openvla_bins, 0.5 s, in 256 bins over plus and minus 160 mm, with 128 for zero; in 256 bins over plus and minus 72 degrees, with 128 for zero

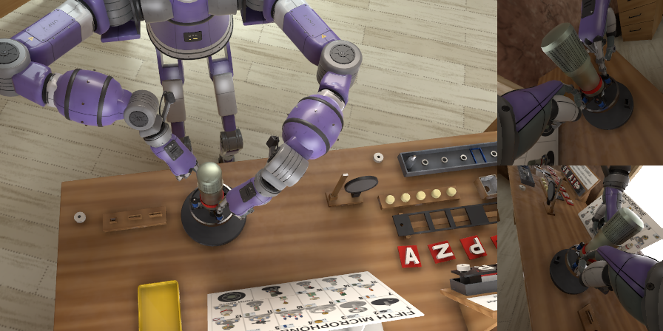R -168 13 1131, -11 40 91, 75 63 -19, 0, tips 33 78 95, 29 110 121, 5 40 64, -10 38 59. L -8 104 1086, 8 43 90, 94 -33 7, 0, tips 33 -78 94, 29 -110 121, 5 -41 64, -10 -37 59. Base. Camera 1147, 3 -46 -89

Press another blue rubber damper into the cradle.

127 118 106 127 137 145 0 128 128 128 128 128 128 128 128 128 128 128 128 127 114 112 128 120 113 0 128 128 128 128 128 128 128 128 128 128 128 128 128 128 128
